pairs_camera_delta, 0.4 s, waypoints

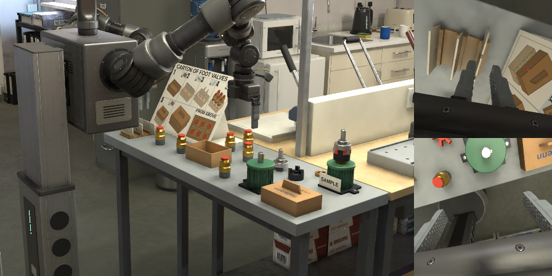R 112 -56 2006, -1 96 29, 55 24 -80, 110. L -266 -132 2671, -1 96 29, 77 -18 62, 22. Base. Camera 754, 1 -96 -29

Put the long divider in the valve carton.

R: position x=+0 y=+0 z=+0 | L: position x=+12 y=+54 z=-3 rotation rx=+0.0 ry=+2.7 rz=+0.8
